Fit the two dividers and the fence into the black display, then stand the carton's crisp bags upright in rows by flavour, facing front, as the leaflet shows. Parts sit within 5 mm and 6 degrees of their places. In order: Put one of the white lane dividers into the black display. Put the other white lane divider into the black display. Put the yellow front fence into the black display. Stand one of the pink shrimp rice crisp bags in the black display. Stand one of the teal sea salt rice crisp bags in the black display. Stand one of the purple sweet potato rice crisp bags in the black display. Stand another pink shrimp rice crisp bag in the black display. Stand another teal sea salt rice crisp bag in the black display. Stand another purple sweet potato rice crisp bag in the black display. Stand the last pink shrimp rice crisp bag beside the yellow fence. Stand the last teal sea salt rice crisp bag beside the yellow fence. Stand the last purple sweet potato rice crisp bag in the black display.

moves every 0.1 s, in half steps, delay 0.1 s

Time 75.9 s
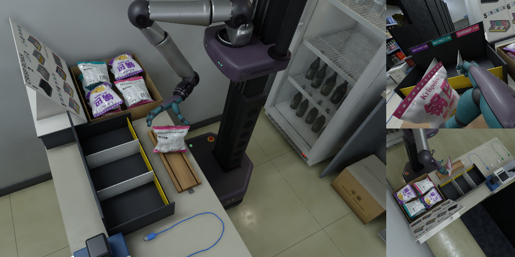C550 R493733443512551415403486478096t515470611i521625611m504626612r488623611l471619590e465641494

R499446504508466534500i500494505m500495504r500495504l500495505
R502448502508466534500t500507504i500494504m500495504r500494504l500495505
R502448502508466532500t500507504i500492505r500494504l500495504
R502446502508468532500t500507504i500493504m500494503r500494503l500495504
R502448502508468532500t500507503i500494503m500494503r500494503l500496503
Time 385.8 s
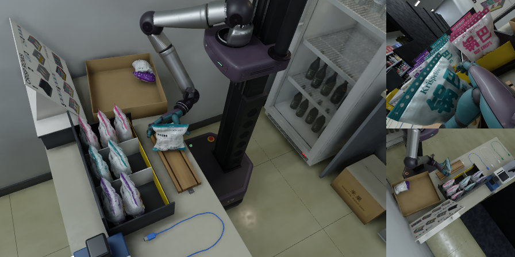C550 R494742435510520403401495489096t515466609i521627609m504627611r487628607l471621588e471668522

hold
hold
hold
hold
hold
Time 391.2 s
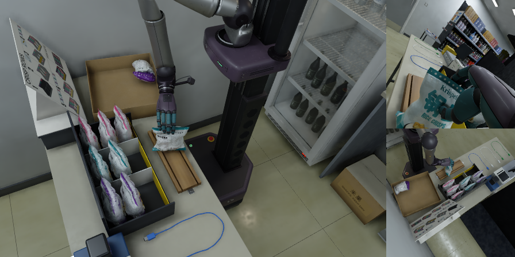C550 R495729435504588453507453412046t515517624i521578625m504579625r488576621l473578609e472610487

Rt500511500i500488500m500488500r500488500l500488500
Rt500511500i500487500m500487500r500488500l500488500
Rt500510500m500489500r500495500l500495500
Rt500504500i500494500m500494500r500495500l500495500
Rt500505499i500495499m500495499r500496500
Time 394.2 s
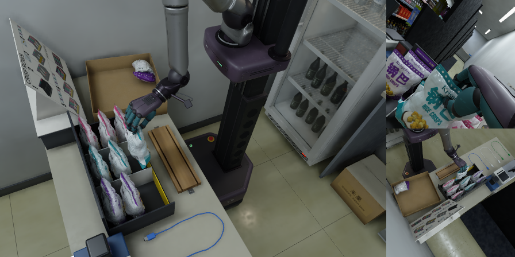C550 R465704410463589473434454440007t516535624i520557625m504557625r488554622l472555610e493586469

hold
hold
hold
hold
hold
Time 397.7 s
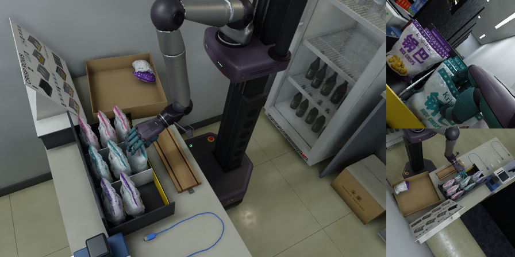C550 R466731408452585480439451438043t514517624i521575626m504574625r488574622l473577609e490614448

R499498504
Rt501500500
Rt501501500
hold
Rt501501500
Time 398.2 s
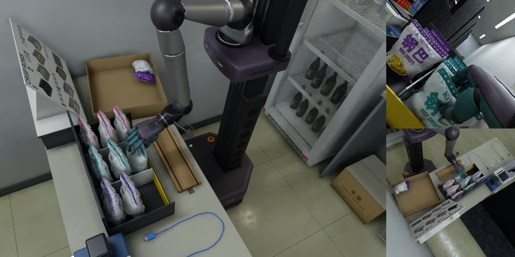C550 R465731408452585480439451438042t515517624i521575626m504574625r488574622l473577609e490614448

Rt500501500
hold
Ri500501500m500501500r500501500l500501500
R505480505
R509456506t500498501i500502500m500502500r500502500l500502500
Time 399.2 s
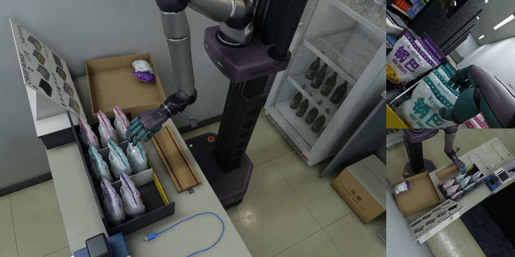C550 R469716410451585480439451438050t515514625i521579626m504580625r488580622l473583609e493602452

R525444517m500504500
R516466511
Rl500501500
R503494505
hold
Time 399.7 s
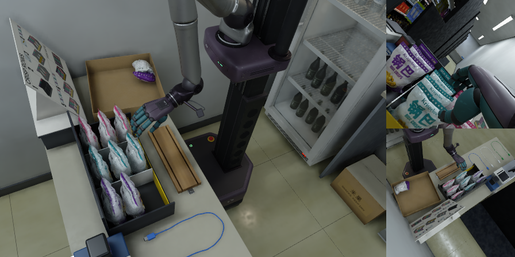C550 R473707412452585480439451438060t515509625i521584626m504584625r488585622l473587609e498591456

hold
hold
hold
hold
hold
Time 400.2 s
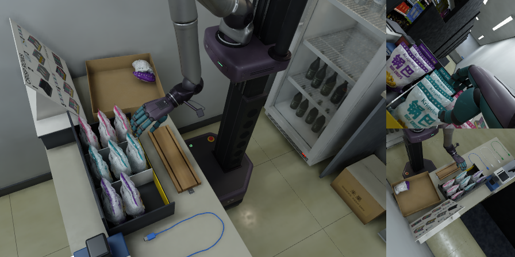C550 R473707412452585480439451438060t515509624i521584626m504584625r488585622l473587609e498591456

hold
hold
hold
R497496536501502496500t500499500i500502500m500502500r500502500l500502500
R491496572504506491500t500497500i500504500m500504500r500504500l500503500
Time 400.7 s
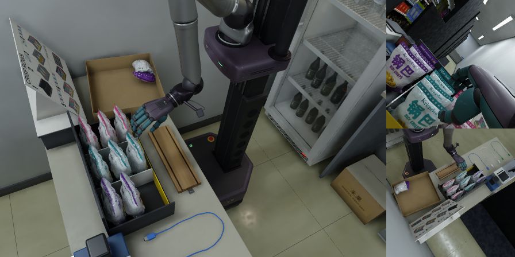C550 R473707413452585480439451438060t515509624i521584626m504584625r488585622l473587609e498591456

R487494605507510485500l500502500
R484494623507512483500t500495500i500504500m500504500r500504500l500503499
R484494631508512481500
R484496633508514481500t500495500i500504500m500504500r500504500l500504499
R484496633510514479500l500502500
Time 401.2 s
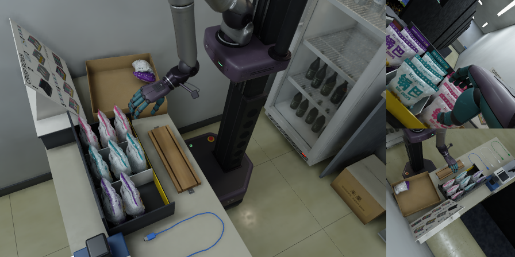C550 R470706436460591487430461441070t515504625i521589626m504590625r488590622l472592608e495585467

R484496633510514479500t500496500i500504500m500504500r500504500l500503499
R483494635509514481500l500502499
R483496635508514481500t500496500i500504500m500504500r500504500l500504498
R481496635508514481500
R483496635508512479500t500496500i500504500m500504500r500504500l499505498
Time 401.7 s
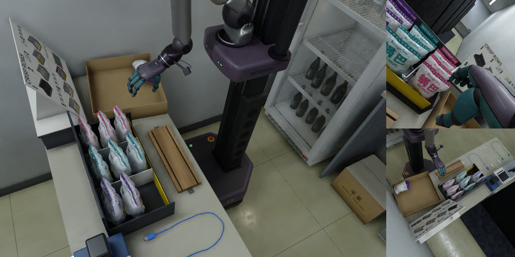C550 R467706464473596497419475446081t515498625i521595626m504595625r487595622l473594607e495576486

R483496635510512479500l499505498
R484496633510512479500t500496500i500504500m500504500r500504500l499506497
R482502633509514481500
R480510633508514481500t500497500i500503500m500504500r500503500l500503498e513494584
R476522630507512483500r500502500e499508583
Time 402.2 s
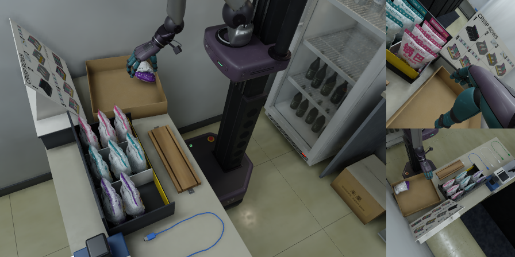C550 R464706493488599505412491453092t515493624i521601626m504600625r487600622l472597606e500570504

R475534628507512483500t500498500i500502500m500503500r500503500l499505498e487520581
R473546623509512483500r500502500l499505498
R473556617509510485500t501498500i500502500m500502500r500502500
R473566613507510485500l500502499
R472572609506510487500t500498499i500503499m500502500r500502500l500502499
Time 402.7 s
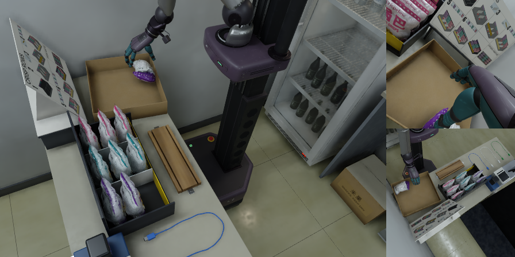C550 R458715520501599511408505461096t515490624i521602625m504603625r487604622l472601604e497575521

R472574609506510487500
R470574606506508487500t500498500i500502500m500502500r500502500l500502499
R471572604506508487500
R473568601506508489500t500499500r500501500
R479556584506508491500
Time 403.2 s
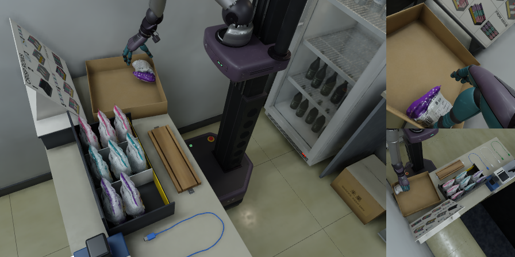C550 R452731543512598514407517467096t515488623i521604625m503606625r487606622l472604602e490589538

R485542562
R492524535503504496500
hold
R499500504
hold
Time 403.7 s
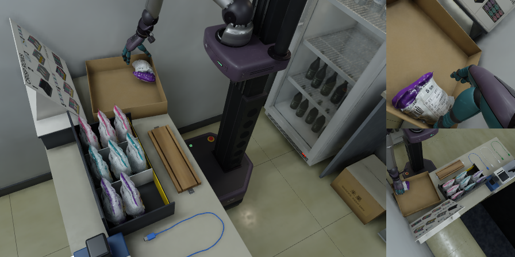C550 R450739554517597516407521471096t515488623i521604625m503606625r487607622l472604602e490598549

hold
hold
hold
hold
R505498495
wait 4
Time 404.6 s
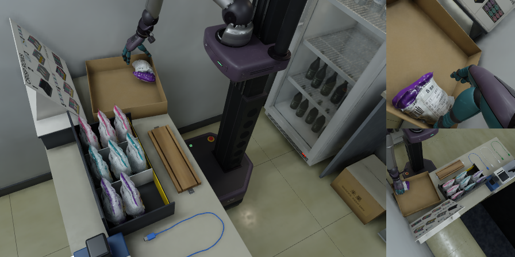C550 R450739554517597516407521471096t515488623i521604625m503606625r487607622l472604602e490598548

R503514496501500492500t500501501i500501500m501499500r500499500l500499500
R505530495503500484500e493526515
R505542497506500481500i499500500m501500500r500498500e484536509
R502544498507500483500m500499500l500498501
R500544500506500487500
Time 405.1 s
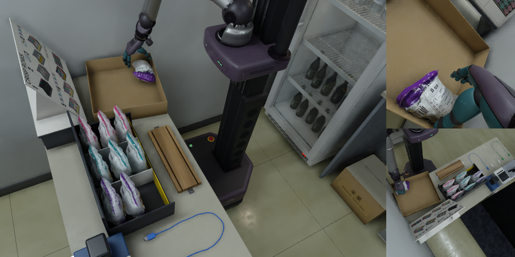C550 R451744553525595518409530471096t515489623i521604625m504605625r487605622l472603603e489601550

R500542498
R502542498i501500500
R504540501e516544556
R504540501e529546572
R502538500e530548569
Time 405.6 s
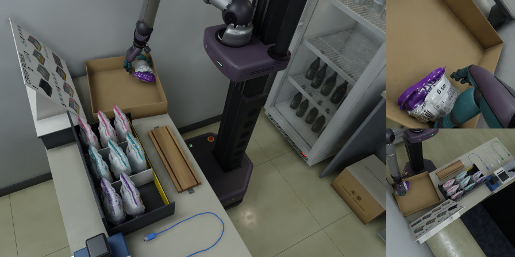C550 R451753553530593519410534472096t515489623i521603625m504604625r487604622l472601604e484610549

R500532500t500512501i500495500m500493500r500493500l500501500
R500520500t500517501i500490500m500488500r500488500l500497502
R502508500t500516501m500488500r500489500
R504500501i500495499m500488500r500489500l500495503
Rt500498500i500493499m500488500r500489500l500492503
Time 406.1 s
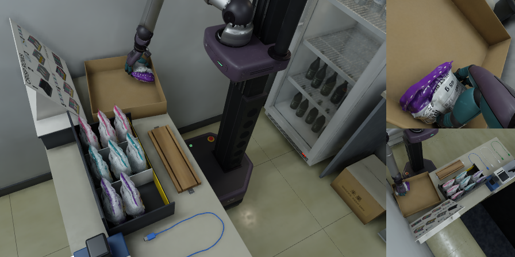C550 R451758553530593520410534472076t514501624i521592626m504593625r487593622l472599605e488617558

R504498499t501505501i500501500m499500500r500495500l501491503
R504498501t501511501i500499500m500502500l500493502
R506500501t501519500i500498500m500502499
R504500501t501519499i500494500
Rm500498500
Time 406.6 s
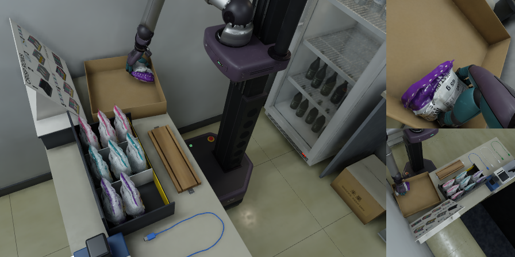C550 R452758553530593520410534472066t514508624i521589626m504589625r487587622l473585610e489617560

Rt502514499i500494500m500496500r500497500l499501499
Rt502513499i500493500m500495500r500496500l499500499
Rt502513499r500496500l499499499
Rt501513499i499493500m500496500r500496500l499499498
Rt502513499m500496500r500496500
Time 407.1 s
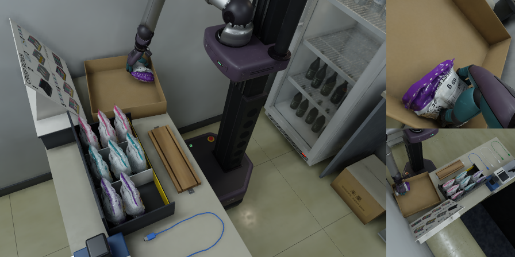C550 R452758553530593520410534472056t514514624i521585626m504584625r487583622l473582611e490617560

Rt502511499l500499498
Rt502508500i500497500r500497500l500499499
Rt502506500i500498500m500499500r500497500
Rt502505500i500499500
Rt502505500l500499500
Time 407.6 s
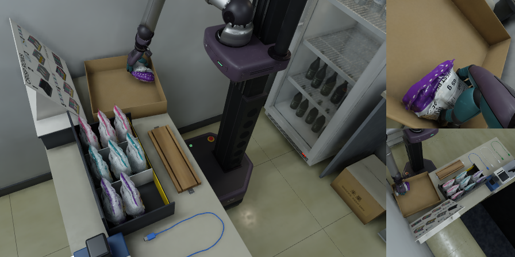C550 R452758553530593520410534472055t513513624i521583626m504582625r487580622l473581609e490617561

Rt502505500i500499500
hold
Rt503510500i500498500
Rt503515499i500495500m500498500
Rt503519498i500493500m500497500
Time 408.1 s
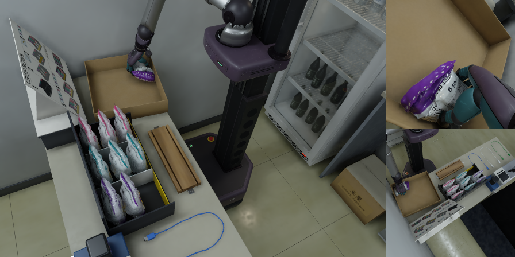C550 R452758554530593520410534472058t513510625i521584626m504582625r487579622l473580609e490617561

hold
Rt503514499i500497500m500499500
Rt503514499i500497500m500498500r500498500l500499500
R499500496t503516498i500495499r500497500l500498500
R496500497t503516498m500497500
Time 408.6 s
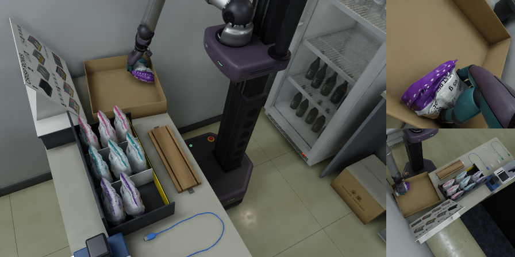C550 R452758554530593520410534472051t513514624i521581626m504580625r487579622l473580609e490617561

R496498497t503516498
R499498496t503516498i500495500m500497500r500497500l499498500
R507502493497502495500e444484419
R503486496493504493500e404474336
R488468500493504493500t503515497i499494499m500497499r500497500l500498500e404472314
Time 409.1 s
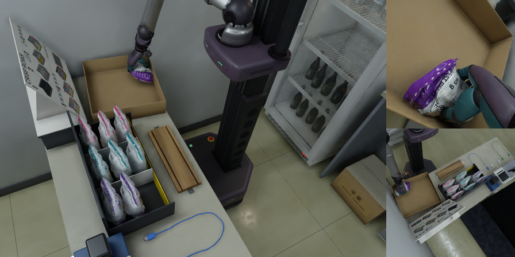C550 R452758553531593518411535472045t513519624i521579625m504578625r487576622l473578609e487616557

R482456501491506492500t503514498i499493499m500496499e439480355
R486456501490508490500e467488404
R494462501490508488500r500497499e480492433
R496464501490508486500r500497499e487494449
R498466498492506486500l498499500e490496455
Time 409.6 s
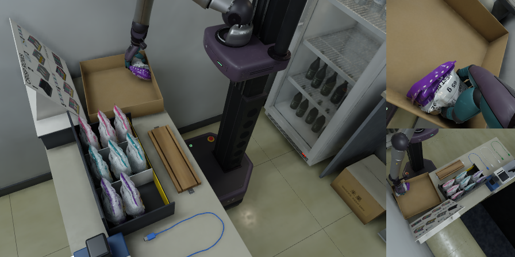C550 R450751552538592510412540472043t512519624i521579625m505577625r488576622l474576609e473612529

R498472498494506489500t504512498l498498500e492498466
Rt503509499i500496500r500499500e494502479
Rt503506499i500497500l499497501
Rt503505499i500498500m500499500
Rt503504499i500498500
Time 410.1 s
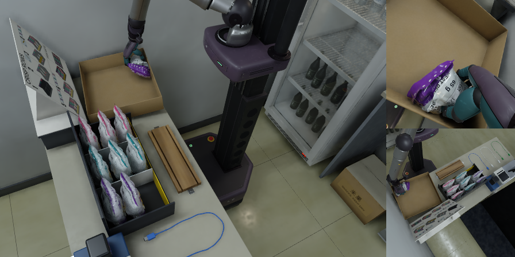C550 R450747552544590506414544473042t513520624i521578625m505576625r488575622l474575609e472612523

hold
hold
Rt502511499i500495500
Rt503516498i500493500m500497500r500498499
Rt502518497i500492499m500496499
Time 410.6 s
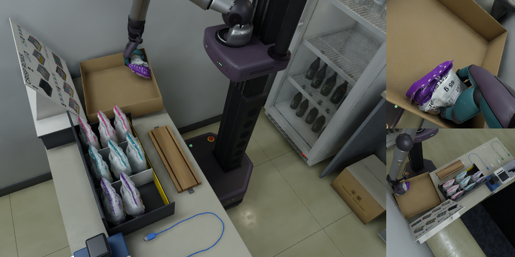C550 R450747552544590506414544473044t514518625i521578626m505576625r488575622l474574610e472612523

Rt501513498i500494499m500497500
Rr500499500
Rt501508499i500497500
Rt501506499i500498500m499499500
Rt501506499
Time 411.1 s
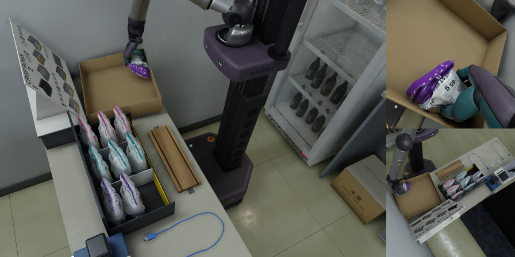C550 R450747552544590506414544473040t515521625i520577625m505575625r488575621l474574610e472612523

Rt500505499r500499500
Ri501497500
Rt500505499
Ri501497500
hold
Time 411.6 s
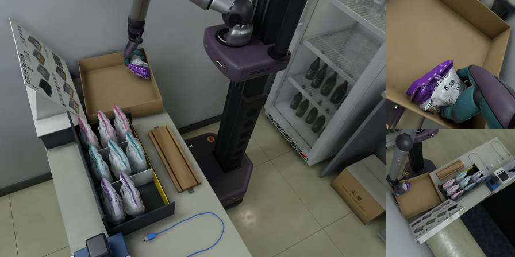C550 R450747552544590506414544473045t514518625i521579626m504576625r488575622l474574610e472612523

Rm500499500
hold
Rt501509499i500496499
Rt501510499m500498499
Ri500495499
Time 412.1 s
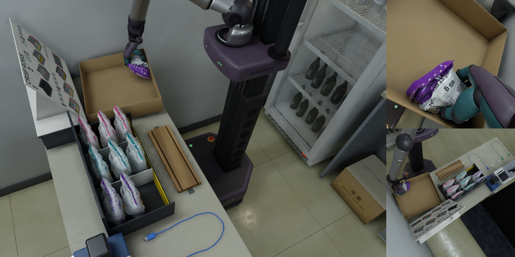C550 R450747552544590506414544473045t515517625i521578625m504576626r488575622l473574610e472612523

hold
Ri500496500
Rt500507499i500497500
hold
hold
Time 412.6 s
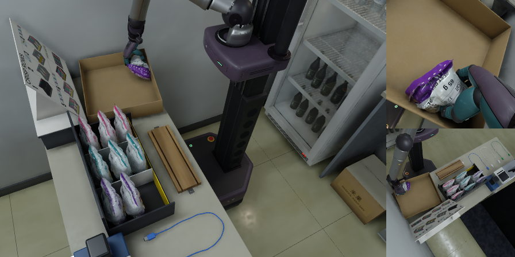C550 R450747552544590506414544473044t516518625i521579625m504576625r488575622l473574610e472612523

hold
Rt499508499i500496500
hold
Ri500495500
hold
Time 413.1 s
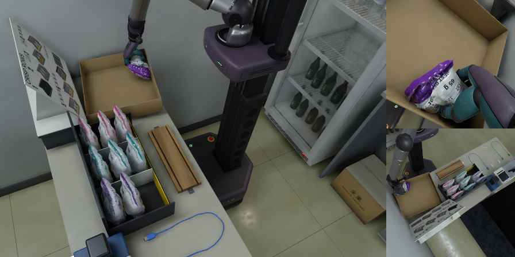C550 R450747552544590506414544473044t516519625i521579626m504576625r488575622l473574610e472612523

hold
Rt499507499i500497499
Rt499506499
hold
Rt499505499m500499500
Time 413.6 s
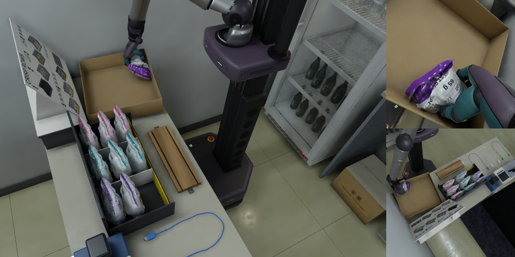C550 R450747552544590506414544474044t516519625i520579625m504576625r488575622l473574610e472612523

Rt499507499m500498500
Rt500509499i500495500
Rt500512498i500494500m500497500
hold
Rt499509499i501495500
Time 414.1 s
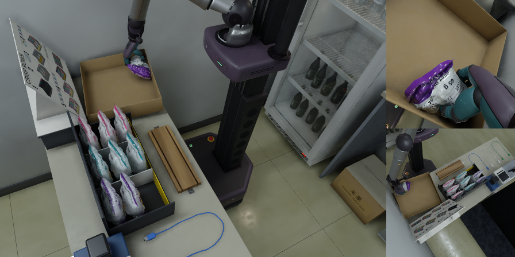C550 R450747552544590506414544474041t516521625i520578625m504575625r488575622l473574610e472612523

Rt499506499i501497500m500499500
Rt499505500
Rt499504500
Ri500498500
Rt499505499
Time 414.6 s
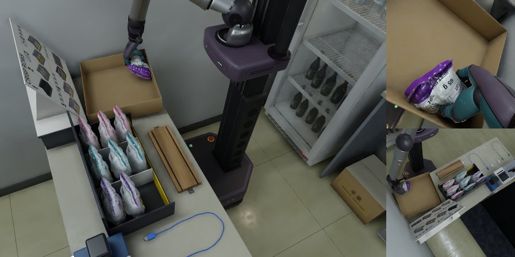C550 R450747552544590506414544474042t516519625i521578626m504575625r488575622l473574610e472612523

Rt499505499m500499500
hold
hold
Rt499505499
hold
